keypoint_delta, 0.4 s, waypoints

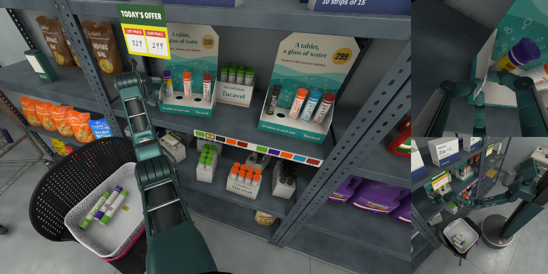R -191 366 668, 37 58 72, 89 0 -45, 21, tips 0 -3 148, 22 13 152, -24 14 153. Base. Head 9 43. Camera 851, 0 68 74, 100 0 0

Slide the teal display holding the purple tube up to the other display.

R629500473495501502503501499t500513492i500500499m503499499 B500500500
